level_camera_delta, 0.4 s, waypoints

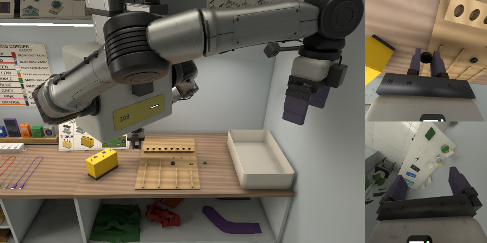R 246 220 482, 0 100 0, 69 0 72, 94. L -243 843 1282, 0 100 0, 100 0 3, 25. Base. Camera 944, 1 47 88, 100 -2 0

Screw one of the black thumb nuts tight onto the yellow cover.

R500499500 L410460460500500500475 B500500500
